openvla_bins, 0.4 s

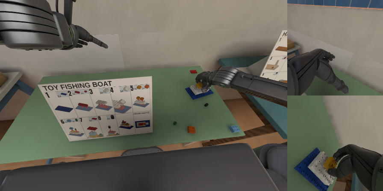R 349 -69 587, 36 42 83, -32 -78 53, 26, tips 13 20 104, 20 58 105, 6 58 105, -9 36 47, -18 35 42. L -166 -187 332, 46 -11 88, 79 50 -35, 81, tips 13 10 103, 18 -89 104, 3 -89 105, -11 -90 102, -24 -88 86. Base. Camera 535, 0 -56 -83

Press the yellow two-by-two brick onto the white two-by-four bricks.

127 128 128 128 128 128 35 128 128 128 128 128 128 128 128 128 128 128 128 128 128 128 128 128 128 128 128 128 255 128 128 128 128 128 128 128 128 128 128 128 128 128 128 128 128 128 128
